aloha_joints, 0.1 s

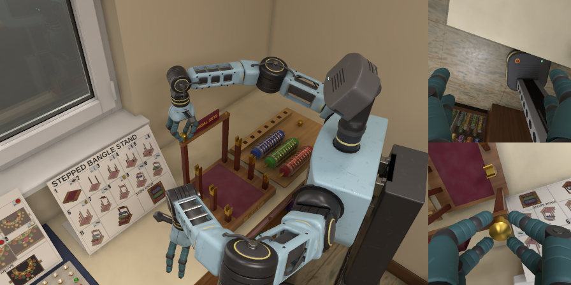R joints 103 10 -97 54 -77 94 169, 578 -65 325, -1 0 -100, 58 82 -1, 17, tips 19 -15 131, 19 17 131, -19 17 131, -19 -16 131. L joints -16 120 11 129 -71 66 -48, 368 301 256, 0 0 -100, 0 -100 0, 112, tips 19 66 131, 19 -66 131, -19 -66 131, -19 66 131. Torso joints 812. Base. Camera 50 791 1174, 32 -67 -66, -90 -43 0
[-0.284, 2.103, 0.189, 2.250, -1.233, 1.159, -0.835, 1.00, 0.019, 0.066, 0.131, 0.019, -0.066, 0.131, -0.019, -0.066, 0.131, -0.019, 0.066, 0.131, 1.804, 0.171, -1.694, 0.943, -1.336, 1.643, 2.950, 0.15, 0.019, -0.015, 0.131, 0.019, 0.017, 0.131, -0.019, 0.017, 0.131, -0.019, -0.016, 0.131, 0.812, 0.000, 0.000, 0.000]

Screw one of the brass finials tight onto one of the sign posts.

[-0.284, 2.103, 0.189, 2.250, -1.233, 1.159, -0.835, 1.00, 0.019, 0.066, 0.131, 0.019, -0.066, 0.131, -0.019, -0.066, 0.131, -0.019, 0.066, 0.131, 1.824, 0.155, -1.675, 0.910, -1.335, 1.679, 2.751, 0.13, 0.019, -0.015, 0.131, 0.019, 0.016, 0.131, -0.019, 0.015, 0.131, -0.019, -0.015, 0.131, 0.812, 0.000, 0.000, 0.000]
